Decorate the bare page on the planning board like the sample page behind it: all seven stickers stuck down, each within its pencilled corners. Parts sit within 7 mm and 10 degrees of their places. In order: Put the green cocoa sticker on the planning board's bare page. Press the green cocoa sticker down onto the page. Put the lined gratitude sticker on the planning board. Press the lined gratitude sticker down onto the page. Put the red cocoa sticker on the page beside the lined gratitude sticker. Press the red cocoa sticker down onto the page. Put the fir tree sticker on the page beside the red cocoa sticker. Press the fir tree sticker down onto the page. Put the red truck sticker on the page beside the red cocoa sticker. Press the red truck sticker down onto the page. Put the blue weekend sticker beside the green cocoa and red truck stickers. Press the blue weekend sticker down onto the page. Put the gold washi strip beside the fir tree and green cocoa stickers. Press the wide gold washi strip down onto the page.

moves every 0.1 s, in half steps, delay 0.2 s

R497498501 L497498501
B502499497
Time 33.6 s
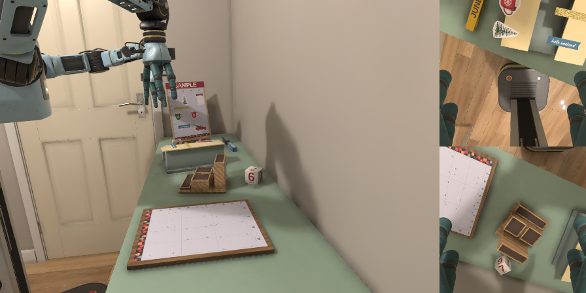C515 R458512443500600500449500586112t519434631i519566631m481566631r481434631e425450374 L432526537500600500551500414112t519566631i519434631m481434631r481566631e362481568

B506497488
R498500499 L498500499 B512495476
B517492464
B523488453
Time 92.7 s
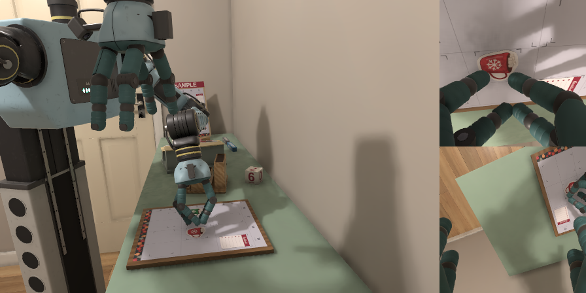C515 R473512344500600500524500597112t519434631i519566631m481566631r481434631e401450318 L487577390517592465598487512016t518503629i519471631m481493631r481507631e476533486

hold
hold
L499480511t501511502i500512500m500491500r500509500
L503458521498502499500t501523502i500502500m500480500r500520500
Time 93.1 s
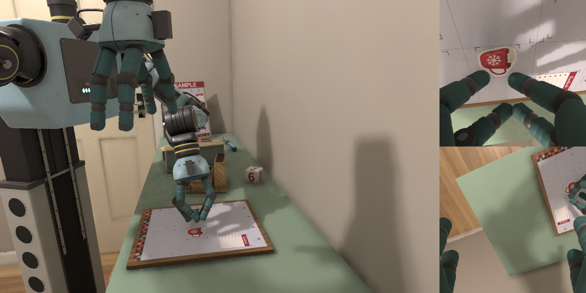C515 R473512344500600500524500597112t519434631i519566631m481566631r481434631e401450318 L487577390517592465598486512016t518503629i519471631m481493631r481507631e476532486

L513434546498508499500t501522501
L525422572500512500500
L533422596500518500500
L538428614500520500500
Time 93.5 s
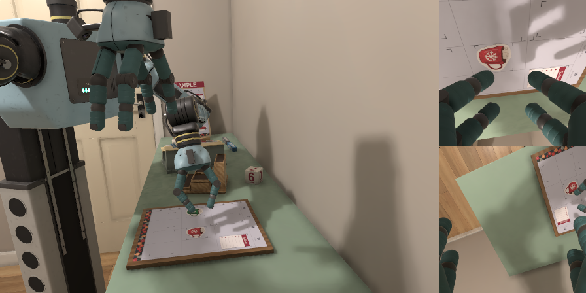C515 R473512344500600500524500597112t519434631i519566631m481566631r481434631e401450318 L488568395517592464599486509036t519526631i519474631m481475631r481525631e478530491

L537440625500524500500
L534448632502524501500
L529456637502526501500
L523462640502528501500
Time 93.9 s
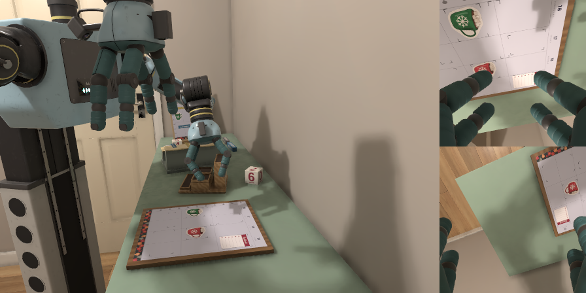C515 R473512344500600500524500597112t519434631i519566631m481566631r481434631e401450318 L494557414512592462599486497038t519527631i519473631m481473631r481527631e479523510

L516470641501530498500
L509474642501530498500
L501478643501530498500
L496482645501530498500
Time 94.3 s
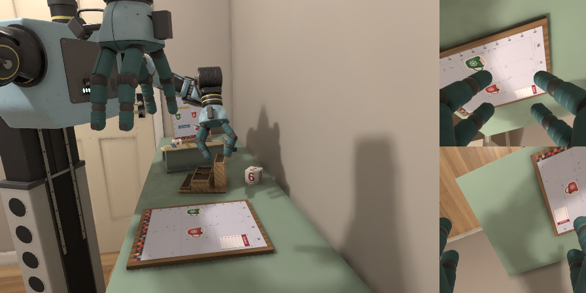C515 R473512344500600500524500597112t519434631i519566631m481566631r481434631e401450318 L498552437507592460597485482038t519527631i519473631m481473631r481527631e472515531

L487486645500532496500
L481488644500532496500
L473492642499532493500
L467494642499532493500
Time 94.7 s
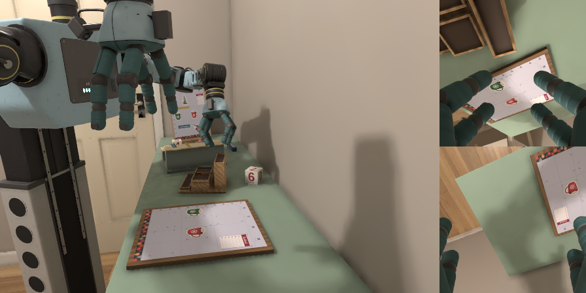C515 R473512344500600500524500597112t519434631i519566631m481566631r481434631e401450318 L496549460502591459592483465038t519527631i519473631m481473631r481527631e457500549

L461498639497532492500e382366536
L455498638496532489500e384378515
L449500636495532488500
L444504633495530487500
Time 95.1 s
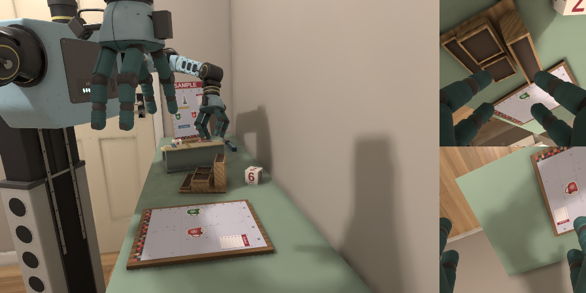C515 R473512344500600500524500597112t519434631i519566631m481566631r481434631e401450318 L491549483499591458583478449038t519527631i519473631m481473631r481527631e438478557

L437508629494530486500
L433510628492530485500
L428512625490530484500
L422514622488530483500
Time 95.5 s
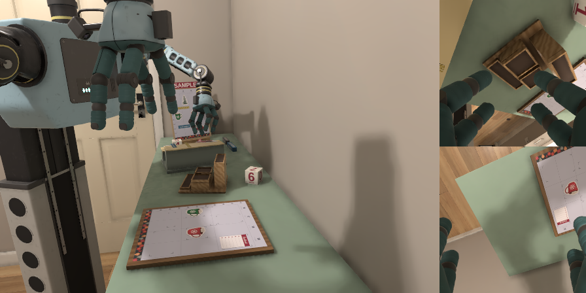C515 R473512344500600500524500597112t519434631i519566631m481566631r481434631e401450318 L481550504499589455571469437038t519527631i519473631m481473631r481527631e419465555

L415518619486530484500
L413520615484530483500
L408524611484528483500e435522486
L404526609482526482500
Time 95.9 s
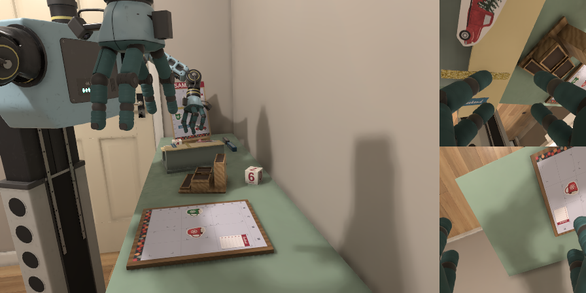C515 R473512344500600500524500597112t519434631i519566631m481566631r481434631e401450318 L469552524500585448557457430038t519527631i519473631m481473631r481527631e405464551

L400530605482526482500
L399534602479524483500
L397540597478524485500
L396546590478522485500
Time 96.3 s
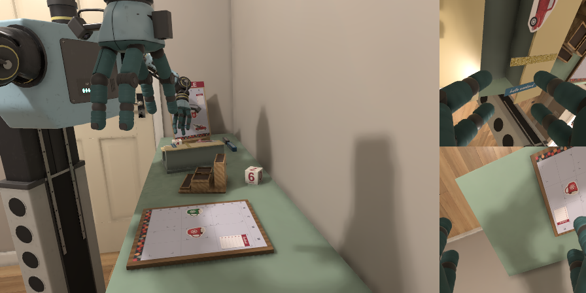C515 R473512344500600500524500597112t519434631i519566631m481566631r481434631e401450318 L453557542501579438541444428038t519527631i519473631m481473631r481527631e396469550

L396554581478522487500
L404560569479520488500
L425562548484516492500e520564519
L451554527489512495500
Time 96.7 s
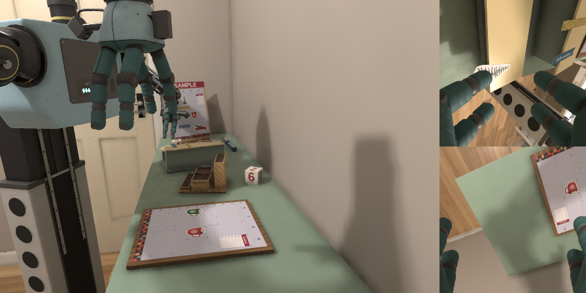C515 R473511345500600500524500597112t519434631i519566631m481566631r481434631e401450318 L437565555500570428528431433038t519527631i519473631m481473631r481527631e396478552

L475538510495508497500
hold
L497506501
hold
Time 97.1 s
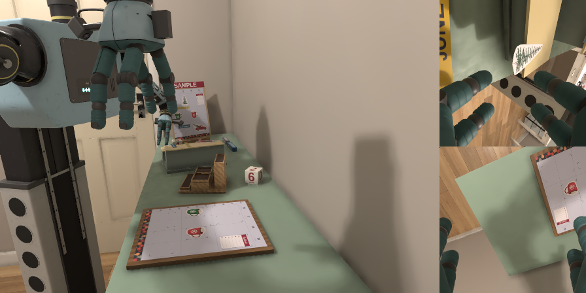C515 R473511345500600500524500597112t519434631i519566631m481566631r481434631e401450318 L431572559499565424522426436038t519527631i519473631m481473631r481527631e398485554

hold
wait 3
L497500496
hold
hold
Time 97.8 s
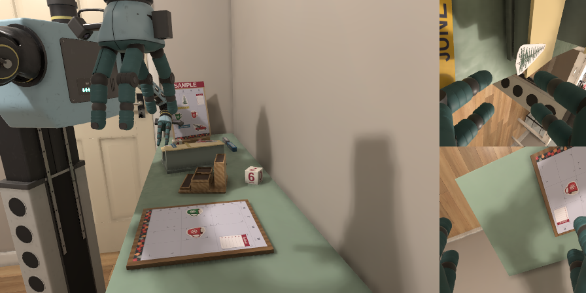C515 R473511345500600500524500597112t519434631i519566631m481566631r481434631e401450318 L431572559498566425522427435038t519527631i519473631m481473631r481527631e399485554

L499498497
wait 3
L506508483t500496500i500505500m500505500r500495500
L511518468
L516520459t500496500i500505500m500505500
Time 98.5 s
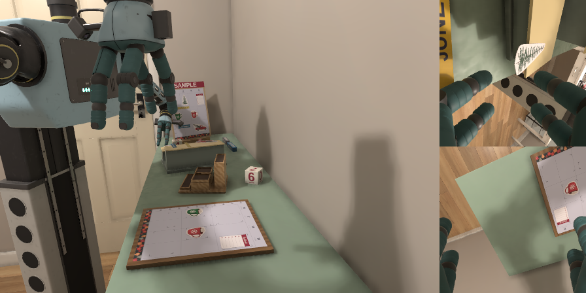C515 R473511345500600500524500597112t519434631i519566631m481566631r481434631e401450318 L431572558498566425522427435038t519527631i519473631m481473631r481527631e398485554

L514514462500498500500t500496500i500505500m500505500r500495500
L509506473t500496500i500505500m500505500r500496500
Lt500496500i500505500m500505500r500496500
L501500494t500496500i500505500m500505500r500496500
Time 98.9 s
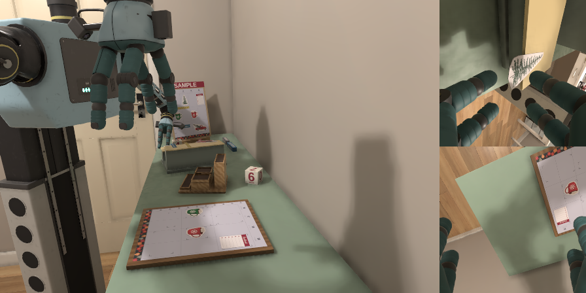C515 R473512345500600500524500597112t519434631i519566631m481566631r481434631e401450318 L433575552498566425522427436027t519522631i519479631m481479631r481521631e398485553

L499498497t500496500i500505500m500505500r500496500
L498496499t500496500i500505500m500505500r500496500
L498494499t500496500i500505500m500505500r500496500
L498492499t500496500i500505500m500505500r500496500
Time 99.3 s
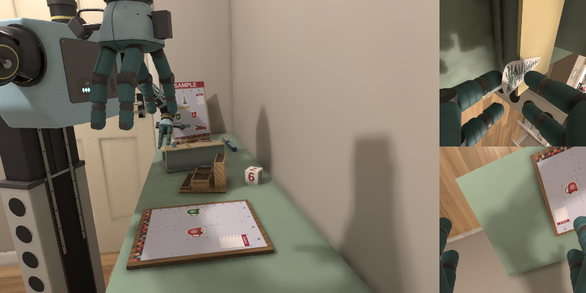C515 R473511345500600500524500597112t519434631i519566631m481566631r481434631e401450318 L434575551499566425523427436016t519517631i519485631m481485631r481516631e398484553

Lt500496500i500505500m500505500r500496500
L500494500t500496500i500505500m500505500r500496500
Lt500496500i500505500m500505500r500496500
Lt500496500i500505500m500505500r500496500
